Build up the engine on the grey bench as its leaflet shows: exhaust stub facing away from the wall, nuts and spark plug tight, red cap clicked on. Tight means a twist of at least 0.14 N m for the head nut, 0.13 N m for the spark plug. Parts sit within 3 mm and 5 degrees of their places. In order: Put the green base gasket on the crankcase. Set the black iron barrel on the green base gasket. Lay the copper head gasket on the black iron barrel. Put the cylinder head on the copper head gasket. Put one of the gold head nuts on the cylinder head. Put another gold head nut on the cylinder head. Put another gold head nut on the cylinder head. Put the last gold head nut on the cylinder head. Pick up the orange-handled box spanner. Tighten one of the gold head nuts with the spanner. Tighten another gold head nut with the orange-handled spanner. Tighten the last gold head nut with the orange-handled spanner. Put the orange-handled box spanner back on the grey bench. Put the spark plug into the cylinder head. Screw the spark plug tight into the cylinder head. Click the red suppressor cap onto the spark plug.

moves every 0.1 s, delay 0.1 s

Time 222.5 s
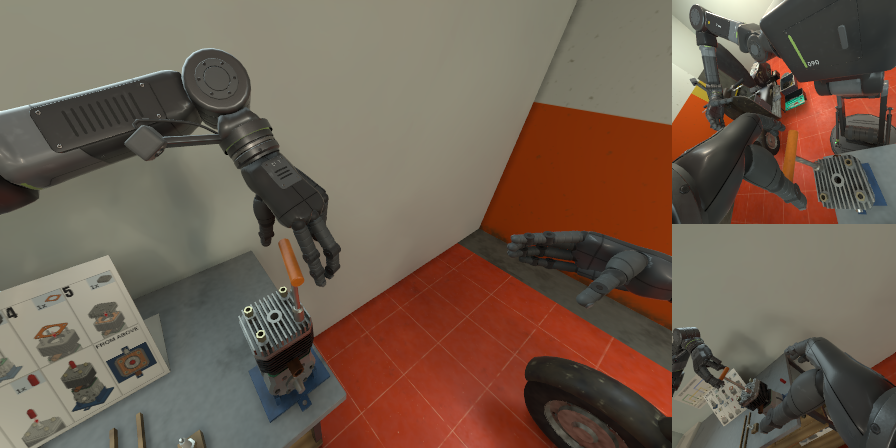C537 R575566312403518485486506599096t515488623i521606624m504606625r487607622l472604602e623512234 L484562314500600500419500559096t514510624i524397625m506397625r490460566l479461560e403528291

hold
hold
L499499500500507500500
L499499500500515500500e513499507
L500499499500524500500
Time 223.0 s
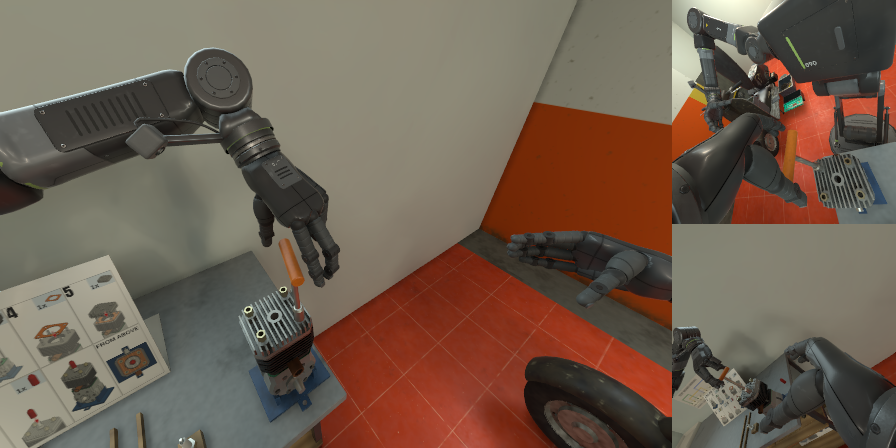C537 R575566312403518485486506599096t515488623i521606624m504606625r487607622l472604602e623512234 L484562314500600500422500563096t515510624i524397625m506397625r490460566l479461560e404529291

L500498499500530501500
L500498499500528500500
L499499500500521500500
L498499500500512500500
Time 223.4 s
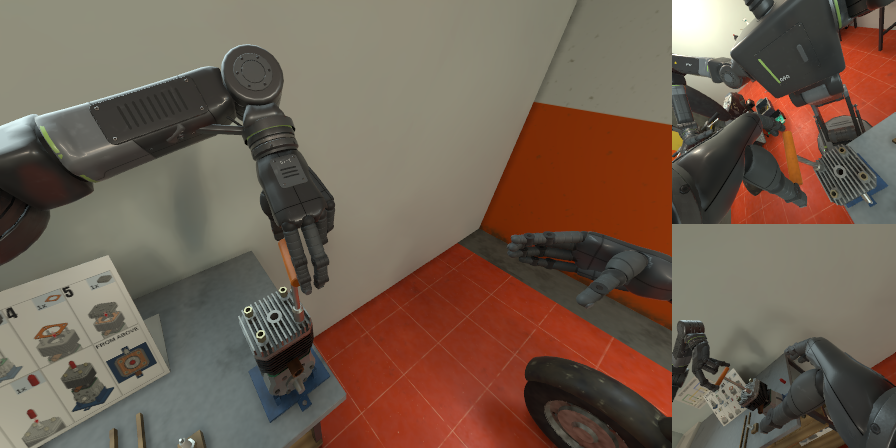C537 R575566312403518486486506599096t515488623i521606624m504606625r487607622l472604602e623512234 L484562314500600500449500586096t515510624i524397625m506396625r490460566l479461560e412530296

L498500499
hold
hold
hold
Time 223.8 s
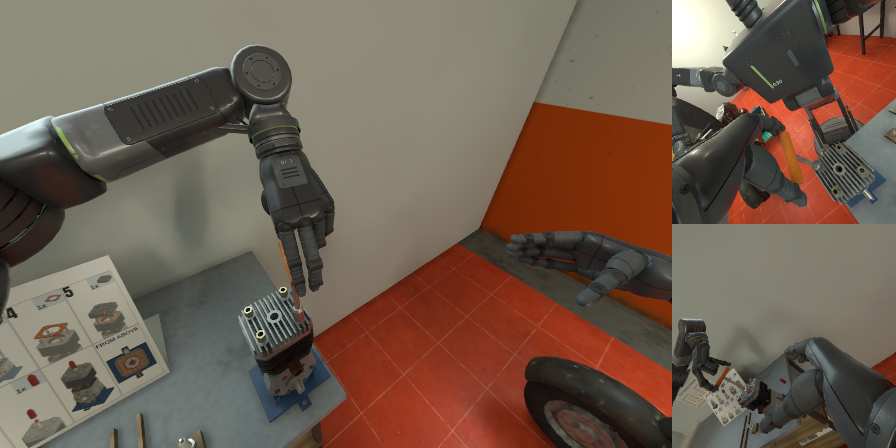C537 R575566312403518485486506599096t515488623i521606624m504606625r487607622l472604602e623512234 L484562314500600500456500590096t515510624i524397625m506396625r490460566l479461560e415531297

Lt500494501i500507501m500505500
Lt500489501i500513501m500511500
Lt500488500i500512500m500512500
Lt500490500i500509500m500512500
Lt500498501i499500500m500500499
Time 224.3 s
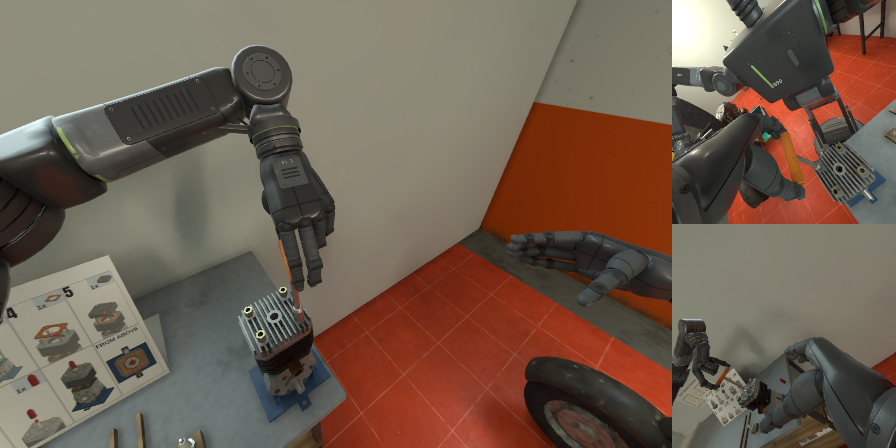C537 R575566312403518485486506599096t515488623i521606624m504606625r487607622l472604602e623512234 L484562314500600500456500590081t515502625i524406626m506406625r490460566l479461560e415531297

Lt501488502i499505501m500502500r500500497l500500498
Lt501478501i499511501m500505499
Lt502475500i499514501m500509499r500500497l501500497
Lt502476499i499518501m500509499r500500497
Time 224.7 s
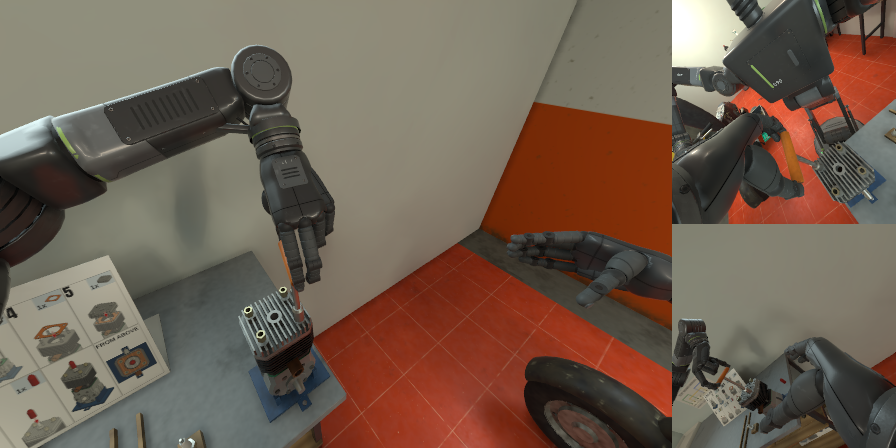C537 R575566312403518485486506599096t515488623i521606624m504606625r487607622l472604602e623512234 L484562314500600500456500590075t514498625i524405625m506411625r490460564l479461558e415531297

L498498500t502476498i499520500m500506499r500500497l501499498
L498495500500500500500m500504500r500500497l500500498e502495499
L498490500i498521500r500500497l500500498e503492498
L499484499l500500498
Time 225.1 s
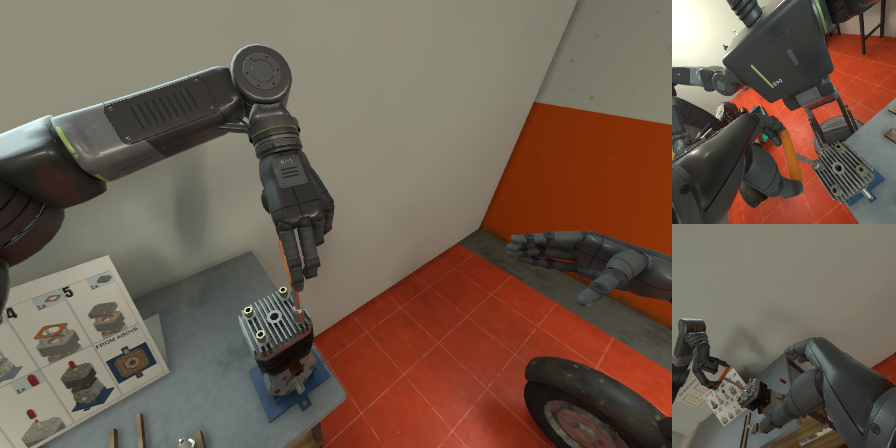C537 R575566312403518485486506599096t515488623i521606624m504606625r487607622l472604602e623512234 L484561314500600500456500590069t514496625i525403625m506421624r490460560l479460555e415529296

L499482498r500499497l500499498
L497486497
L492493495t503478499l500499498
L486497491
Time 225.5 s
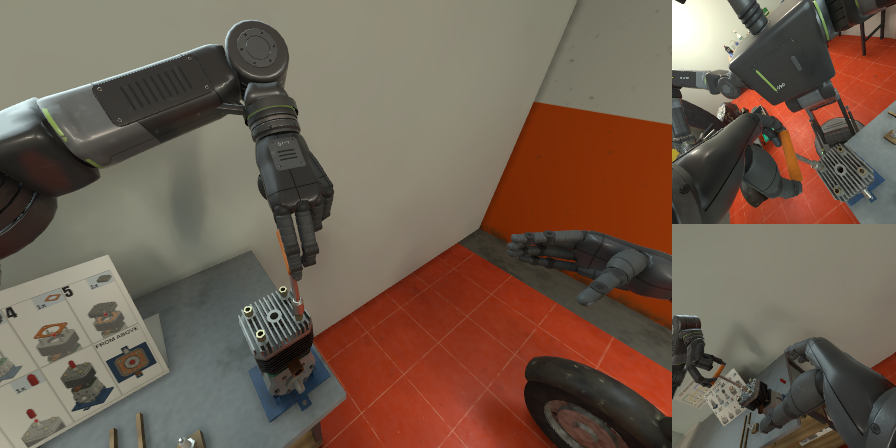C537 R575565312403518485486506599096t515488623i521606624m504606625r487607622l472604602e623512234 L484556314500600500456500590068t514496625i524403625m506422624r490459558l479459553e416527296

L480498486t504478499r499499499
L476499483500499500500e475499488
L475499482e474500487
L478499484i498522501r500498499l500499499e478500488
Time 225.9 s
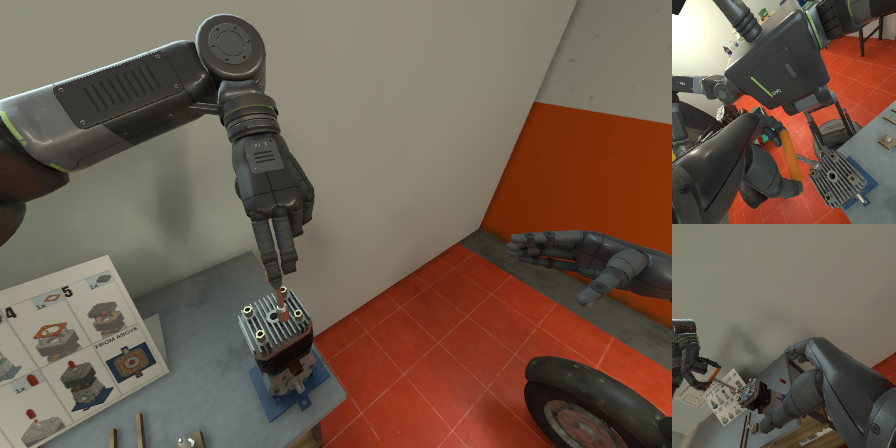C537 R575565312403518485486506599096t515488623i521606624m504606625r487607622l472604602e623512233 L477555309500600500455500589069t514496625i524403625m506422624r490458557l478459552e408527293

L483499488e484501491
L488499492
hold
hold
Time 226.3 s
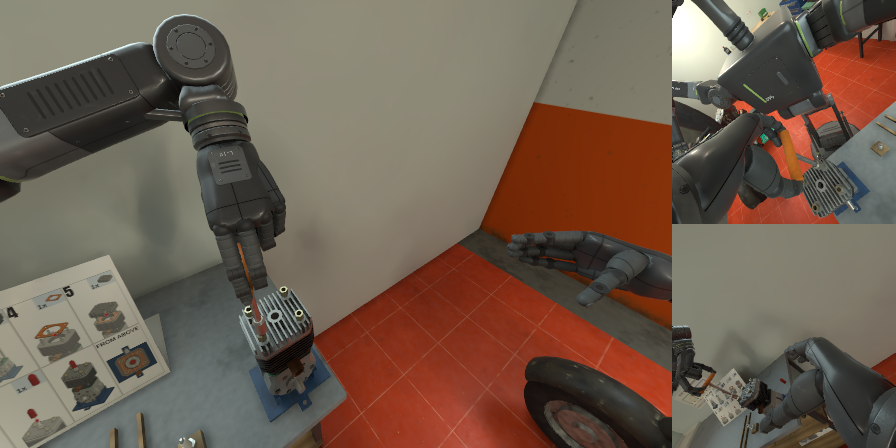C537 R575566312403518486486506599096t515488623i521606624m504606625r487607622l472604602e623512234 L470556304500600500455500589069t515496625i524403625m506422624r490457556l478458551e401528289

hold
L499502500
L499504501
hold
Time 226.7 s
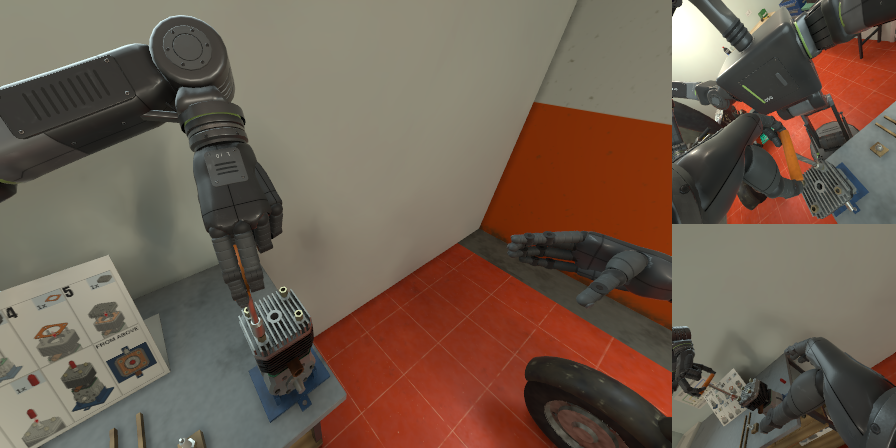C537 R575566312403518485486506599096t515488623i521606624m504606625r487607622l472604602e623512234 L470557304499600500455500589069t515496625i524403625m506422624r490457556l478458551e401528289

L499501500
hold
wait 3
L498500500
L498501499
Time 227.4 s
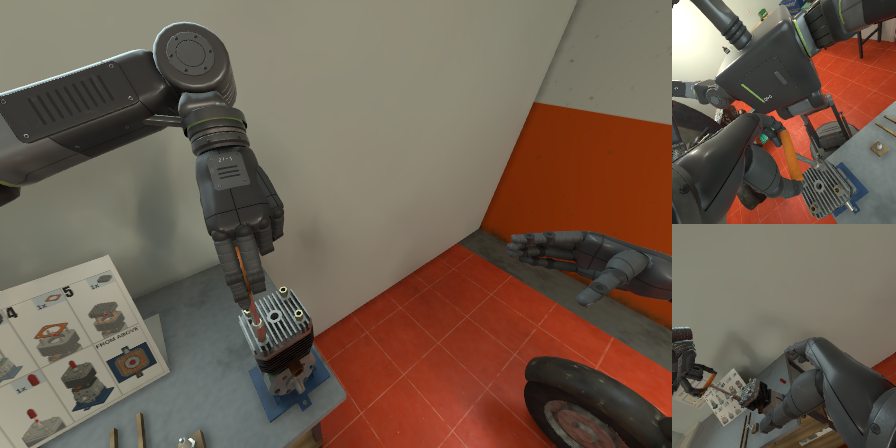C537 R575566312403518485486506599096t515488623i521606624m504606625r487607622l472604602e623512234 L470557305499600500455500589069t515496625i524403625m506422624r490457556l478458551e401529289

L499502499
L499503499
L499503500
L499502500
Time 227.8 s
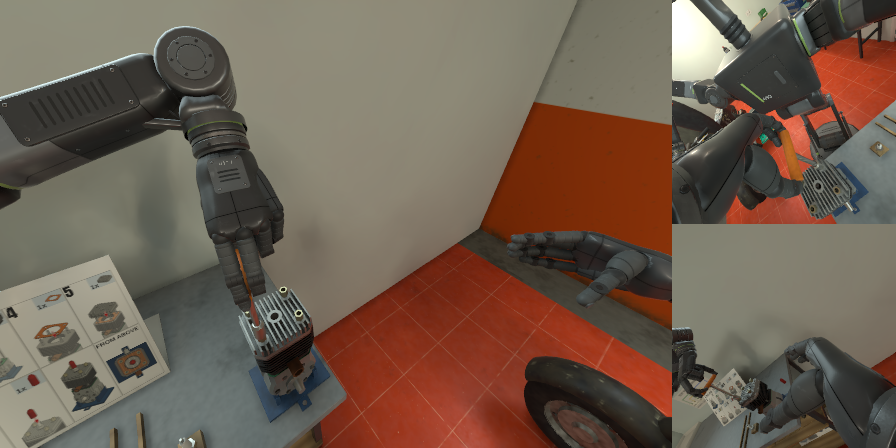C537 R575566312403518485486506599096t515488623i521606624m504606625r487607622l472604602e623512234 L470558304499600500455500589069t515496625i524403625m506422624r490457556l478458551e400529289

hold
hold
hold
L499502499
L499505499
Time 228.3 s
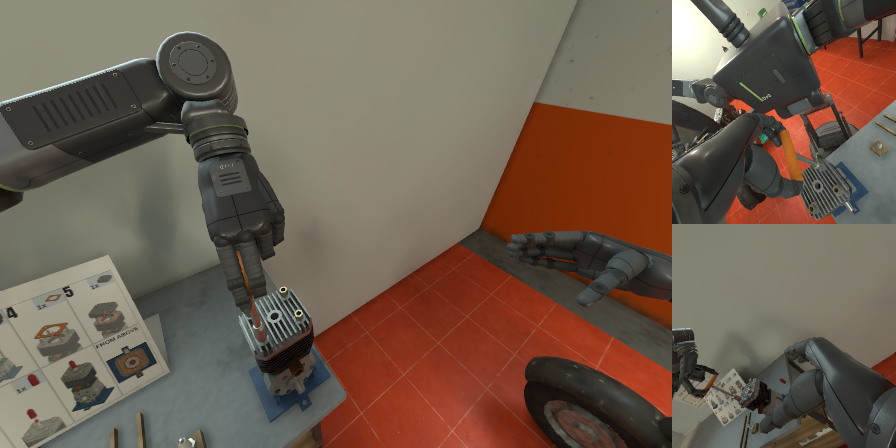C537 R575566312403518485486506599096t515488623i521606624m504606625r487607622l472604602e623512234 L470559305499600500455500589069t515496625i524403625m506422624r490457556l478458551e400530289

L498505500
L498502500
hold
hold
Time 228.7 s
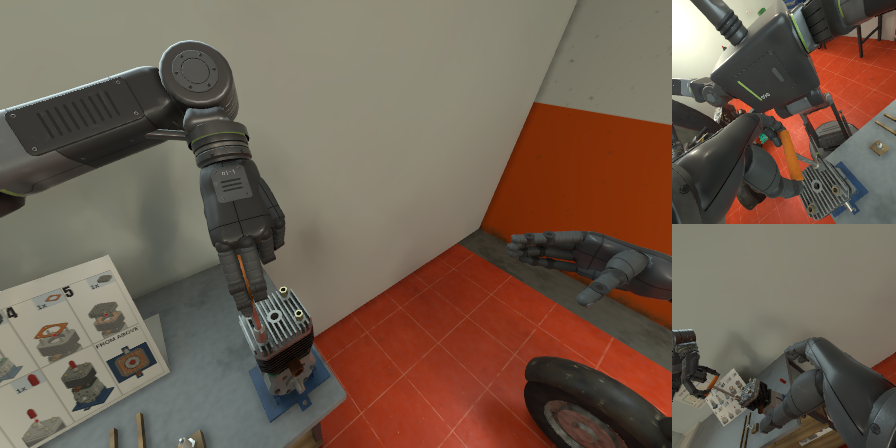C537 R575566312403518485486506599096t515488623i521606624m504606625r487607622l472604602e623512234 L470561305500600500455500589069t515496625i524403625m506422624r490457556l478458551e400531289

Lt502484500i498517501
Lt501494500i499506501
Lt500501500i500499500m500499500
Lt500501500i500499500m500498500
Lt500501500i500498500m500497500
Lt500502500i500498500m500497500
Lt500505500i500495500m500493500r500501501l500501501
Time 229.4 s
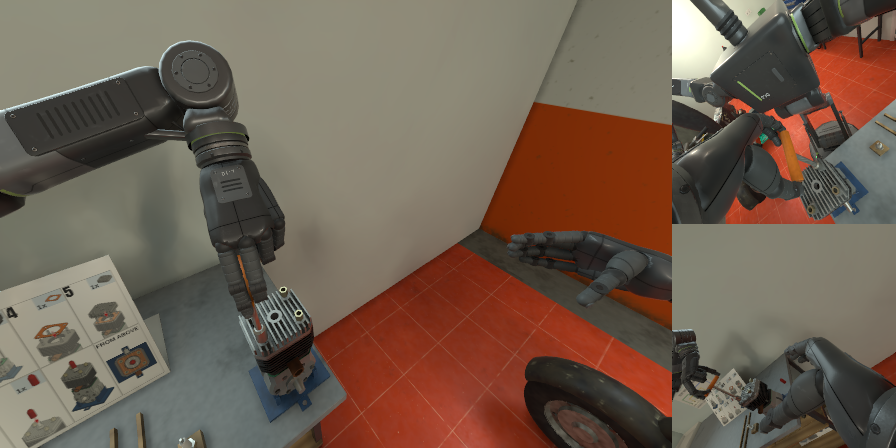C537 R575566312403518485486506599096t515488623i521606624m504606625r487607622l472604602e623512234 L470561304500600500455500589074t515499625i524400625m506419624r490457556l478458551e400531289

L499500500t500510499m500482501r500500503
Lt500508500i500496500m500482501r500501505l501502505
Li500500501m500487501r500503505l501501503
Li500502501m500495500r500502506l501501506
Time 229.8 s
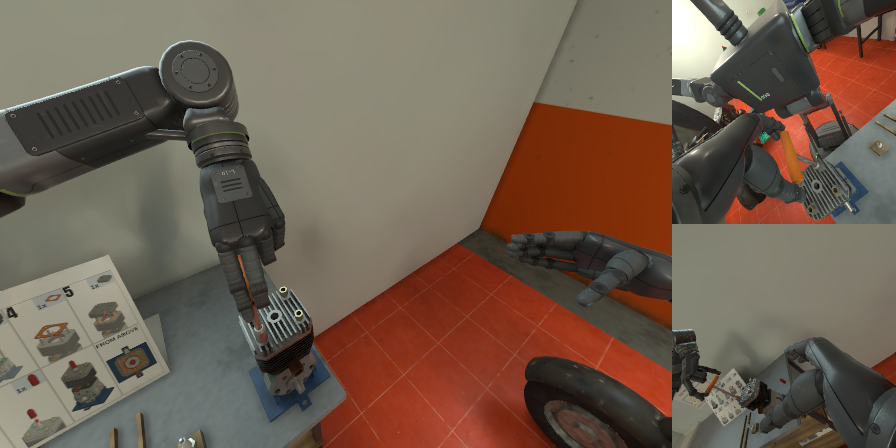C537 R575566312403518485486506599096t515488623i521606624m504606625r487607622l472604602e623512234 L470561305499600500455500589093t515507624i524395625m506403625r490457559l478459553e400531290

Li500503501r500500503
Lr500500503l500501504
Li500501500r500500502
L498499499
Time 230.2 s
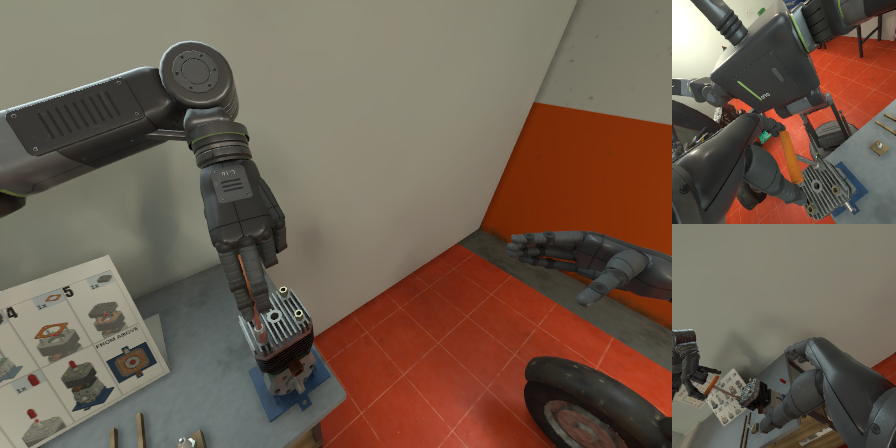C537 R575566312403518485486506599096t515488623i521606624m504606625r487607622l472604602e623512234 L470561305499600500455500589095t515508624i524398625m506399625r490459564l479461558e400531290

L494500494
L490500489
L488500483
L489500480e486498489
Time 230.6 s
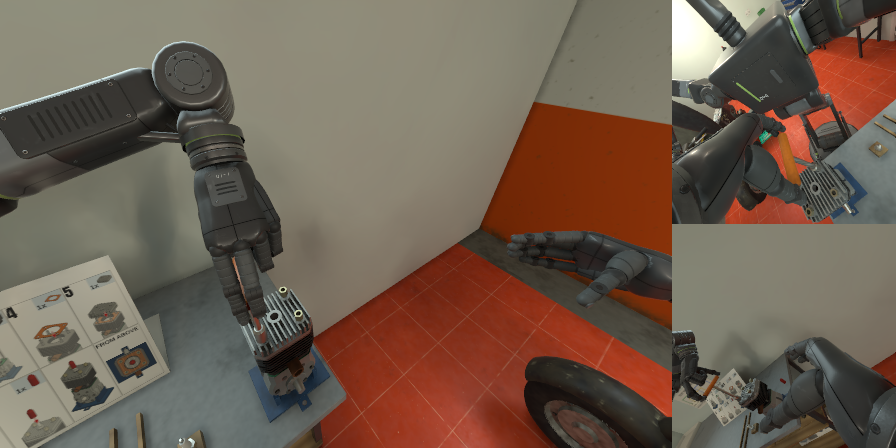C537 R575566312403518485486506599096t515488623i521606624m504606625r487607622l472604602e623512234 L469561303499600500455500589095t515508624i524398625m506399625r490459566l478461559e398531288

L495500482
L502499488
L508499499
L514499508
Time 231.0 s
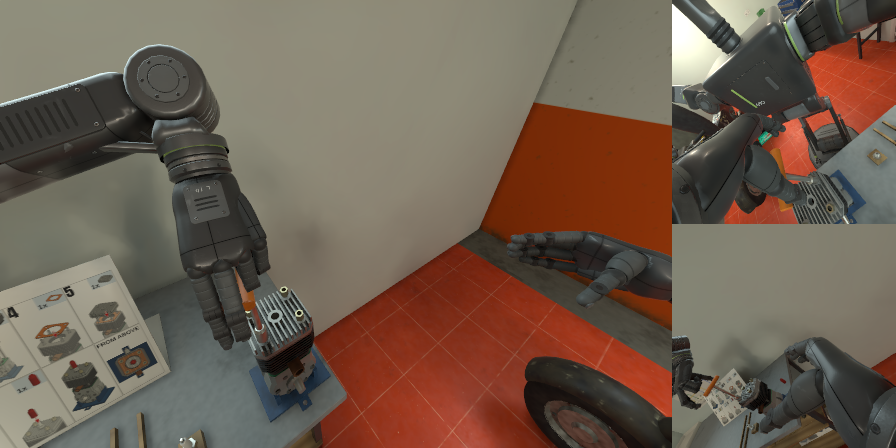C537 R575566312403518485486506599096t515488623i521606624m504606625r487607622l472604602e623512234 L467561296500600500455500589095t515508624i524398625m506399625r490459566l478461559e394531286

L523500512
L531500509e527493515
L533500496
L530499483
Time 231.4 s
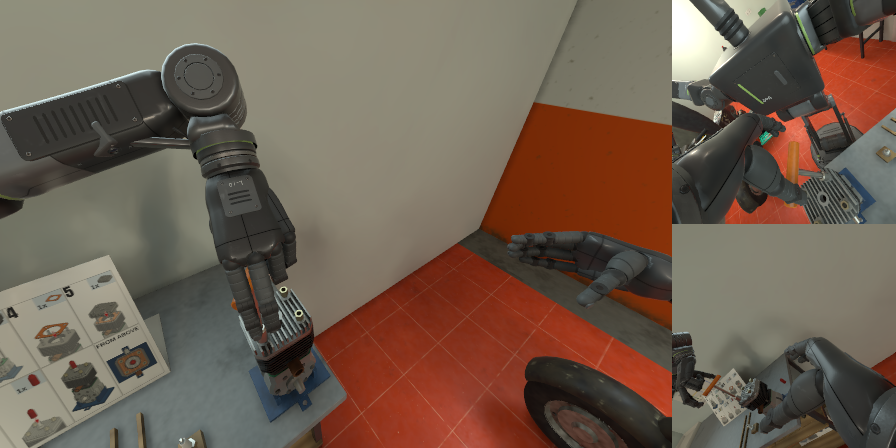C537 R575566312403518485486506599096t515488623i521606624m504606625r487607622l472604602e623512234 L476561299499600500455500589095t515509624i524398625m506398625r490459566l478461559e402529290

L519499470
L506499463
L489500464e482497488
L476500471t500499501e473499483
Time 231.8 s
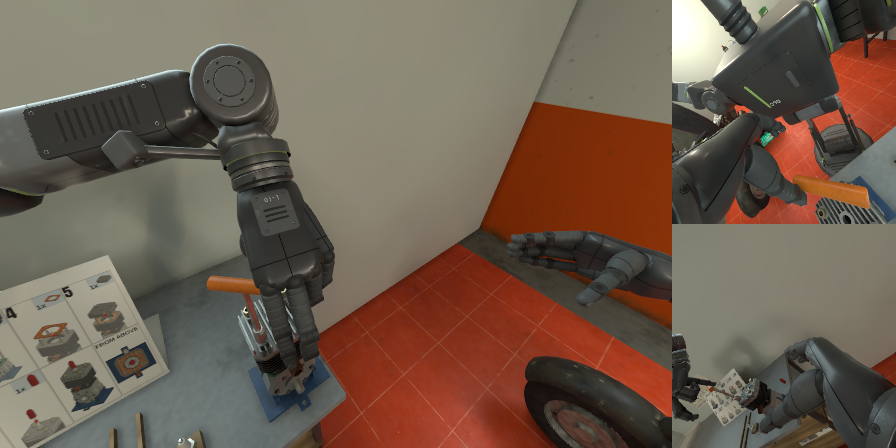C537 R575566312403518485486506599096t515488623i521606624m504606625r487607622l472604602e622512234 L484561290499600500455499589096t515509624i524398625m506398625r490459566l478461559e405527291

L466500485e469504481
L462499499e472508483
L466500516e481510489
L475500528t501500500e491508496
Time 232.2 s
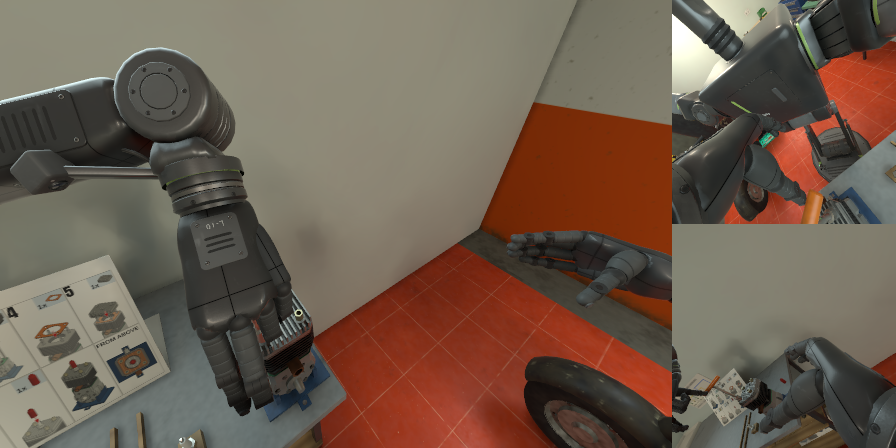C537 R575566312403518486486506599096t515488623i521606624m504606625r487607622l472604602e623512234 L473561283500600501455499589094t514508624i524398625m506398625r490459566l478461559e394528285

L490500535e506505507
L505500536t501501500e517501514
L520500530e526498519
L530500519t500501500e530496519
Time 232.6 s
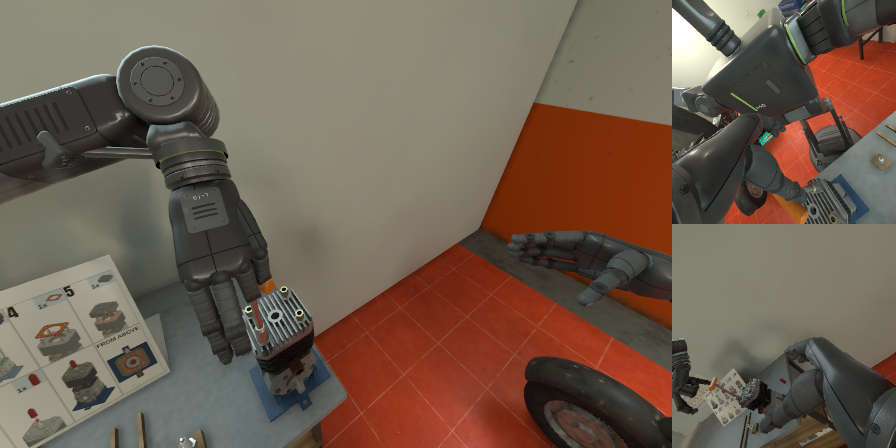C537 R575566312403518486486506599096t515488623i521606624m504606625r487607622l472604602e623512234 L469561295500600500455500589094t515507625i524398625m506398625r490459566l478461559e395531286

L534499503t500501500e528494516
L533500488t499501500e523493511
L524499474e510492503
L513500467
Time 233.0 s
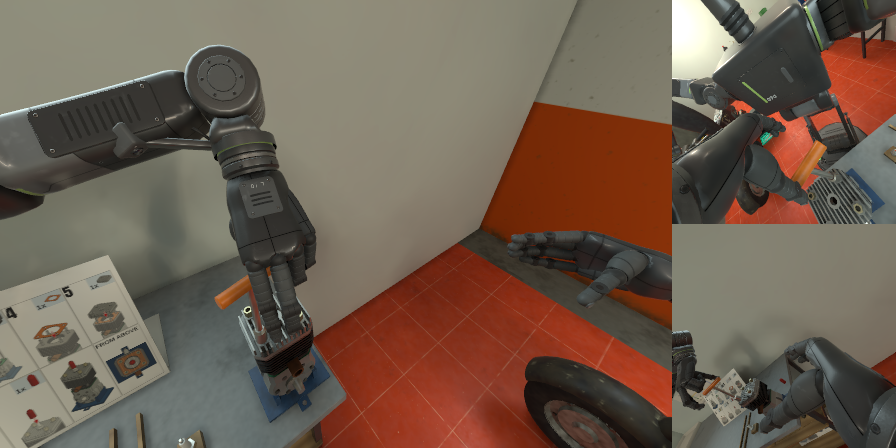C537 R575566312403518485486506599096t515488623i521606624m504606625r487607622l472604602e623512234 L481561298499600500455500589095t516509624i524398625m506398625r490459566l478461559e405529292

L504499476t499499500
L500499489
hold
hold
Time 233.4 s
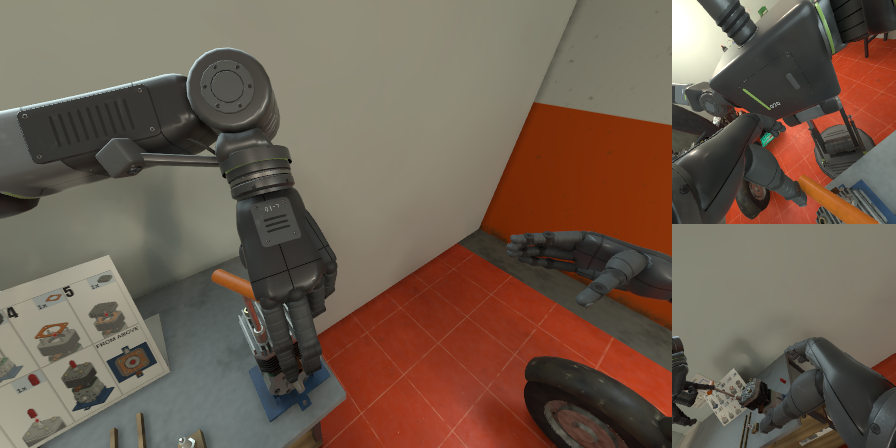C537 R575566312403518485486506599096t515488623i521606624m504606625r487607622l472604602e623512234 L485561289499600500455499589096t515509624i524398625m506398625r490459566l478461559e405527292

hold
hold
L489500488
L479500477
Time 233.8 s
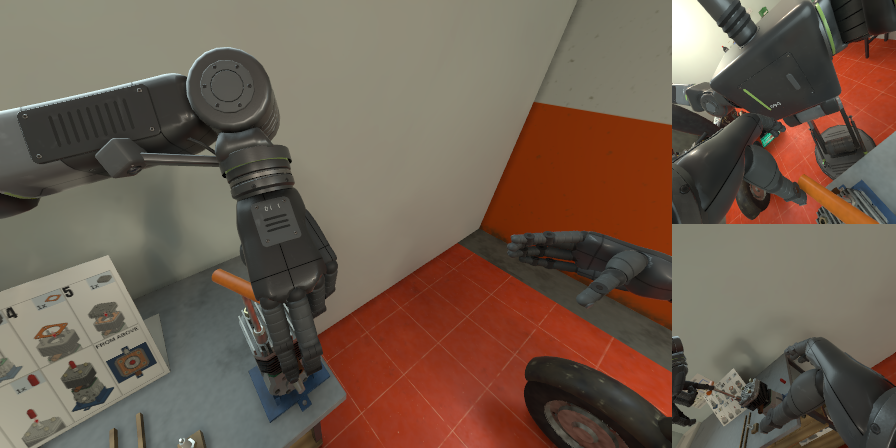C537 R575566312403518485486506599096t515488623i521606624m504606625r487607622l472604602e623512234 L485561289499600500455500589095t514508624i524398625m506398625r490459566l478461559e404527291

L468500479t501500500e471503482
L463500491e471504481
L464500509t502500500e477507485
L470500522e486508492
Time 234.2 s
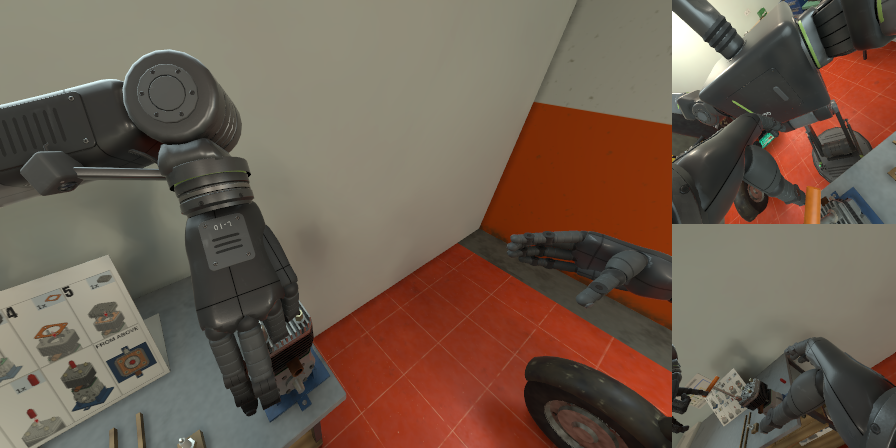C537 R575566312403518485486506599096t515488623i521606624m504606625r487607622l472604602e623512234 L475561283500600501455499589095t514508624i524398625m506398625r490459566l478461559e395528286

L484500533e501506503
L498499537e512502511
L514500534e524499518
L526500525e528497519
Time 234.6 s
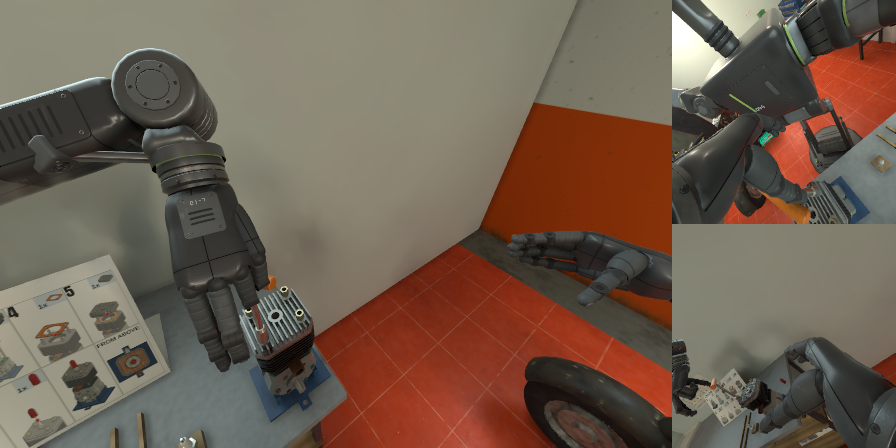C537 R575566312403518486486506599096t515488623i521606624m504606625r487607622l472604602e623512234 L468562293500600500455500589094t516508624i524398625m506398625r490459566l478461559e394531285

L534500510e530495518
L535499494e525493513
L528499478t499500500e516494507
L517499468e505493500
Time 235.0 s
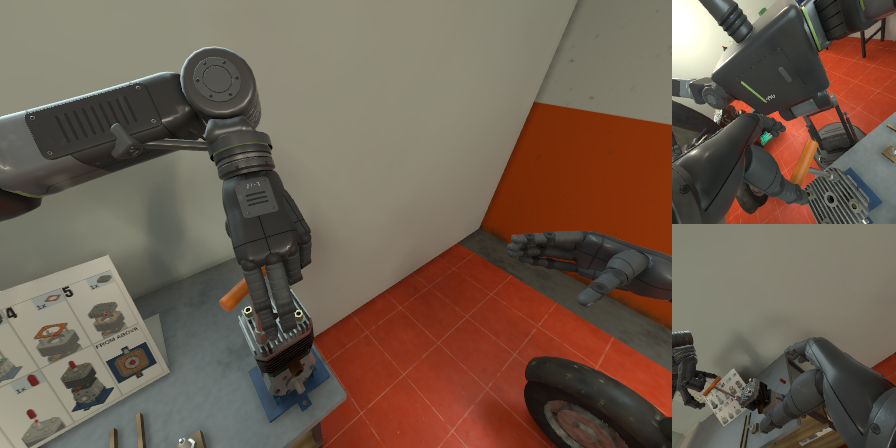C537 R575566312403518485486506599096t515488623i521606624m504606625r487607622l472604602e623512234 L480562299499600500455500589095t516509624i524398625m506398625r490459566l478461559e404529292

L501500464t498499500
L487500465
L473500474t499498500
L465499486t500498500e470505481
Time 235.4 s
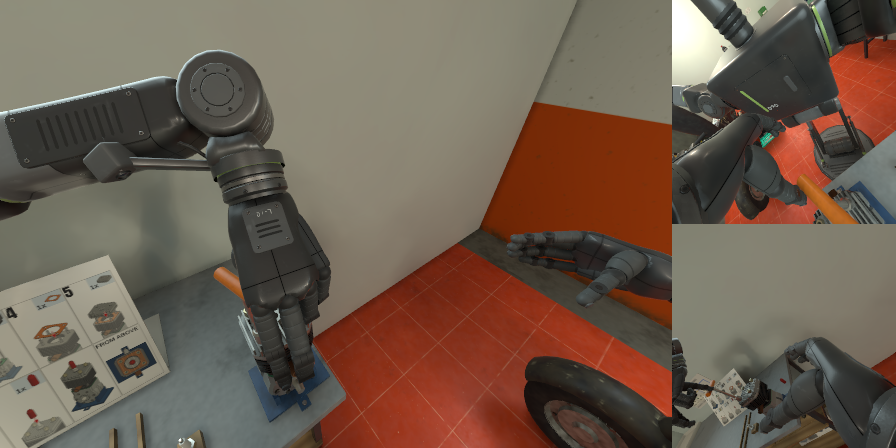C537 R575566312403518485486506599096t515488623i521606624m504606625r487607622l472604602e622512234 L482562286499600501455499589095t514509624i524398625m506398625r490459566l478461559e402528290

L463500503t501497501e474506483
L467500517t502497501
L479500529
L492500536
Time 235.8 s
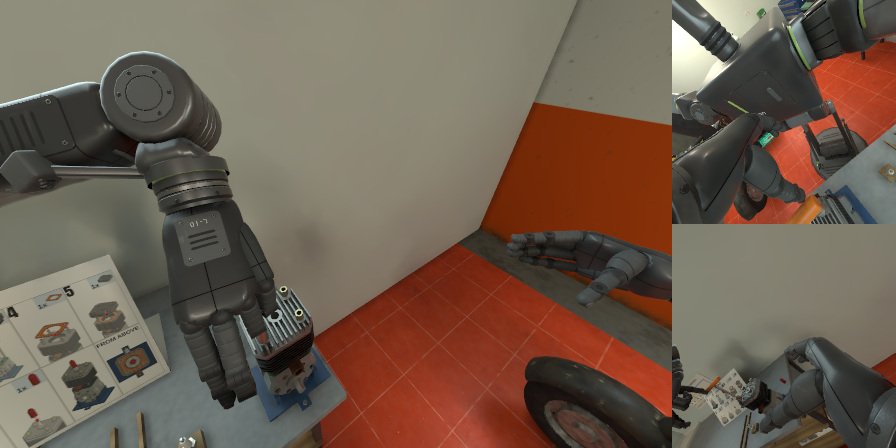C537 R575565312403518486486506599096t515488623i521606624m504606625r487607622l472604602e623512234 L470562285500600500455500589092t514505625i524398625m506398625r490459566l478461559e392531284

L508500536t501500500e519500515
L521500530e526496518
L531499516e530493518
L536499501e528493515
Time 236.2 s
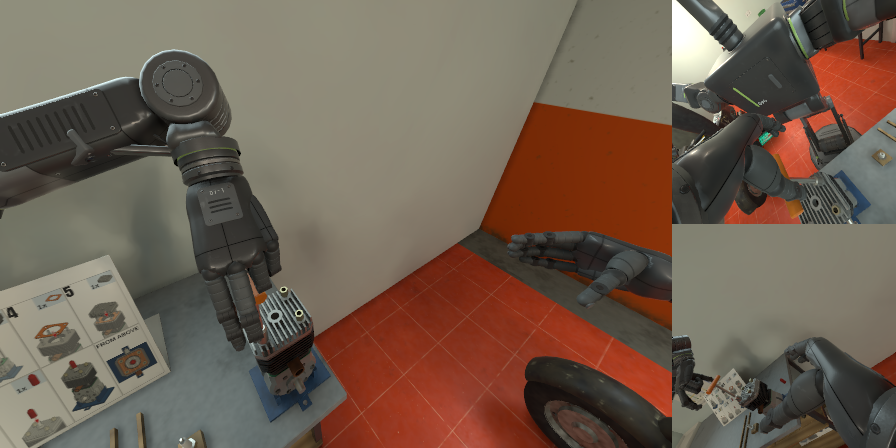C537 R575566312403518486486506599096t515488623i521606624m504606625r487607622l472604602e623512234 L471562298500600499455500589090t517503625i524398625m506398625r490459566l478461559e398531288

L531500484e520493509
L524499473t499500500e511494504
L511499471e502495499
L503499476
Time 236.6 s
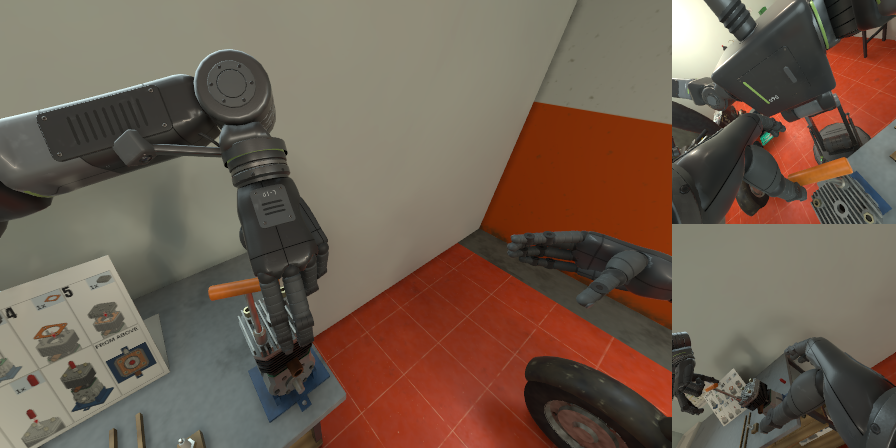C537 R575566312403518485486506599096t515488623i521606624m504606625r487607622l472604602e623512234 L484562293499600500455500589091t516504625i524398625m506398625r490459566l478461559e406528292

L498500486
hold
Lt499502500
hold
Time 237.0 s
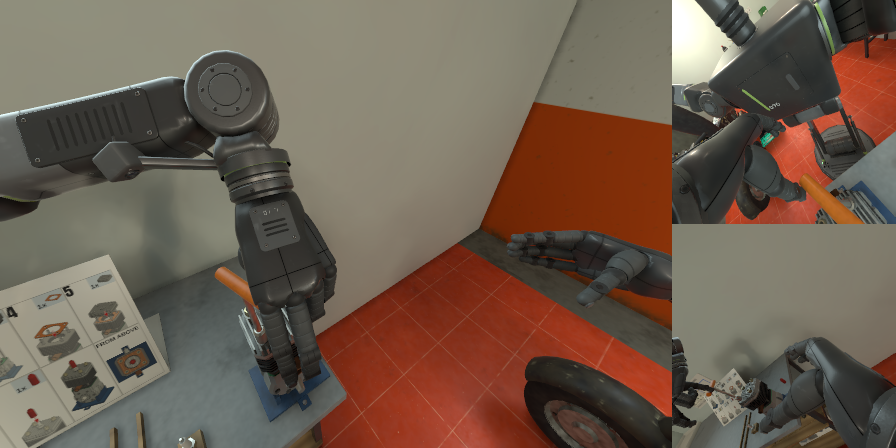C537 R575565312403518485486506599096t515488623i521606624m504606625r487607622l472604602e623512234 L485562288499600500455499589091t515504625i524398625m506398625r490459566l478461559e405528292

Lt500503500
hold
hold
hold
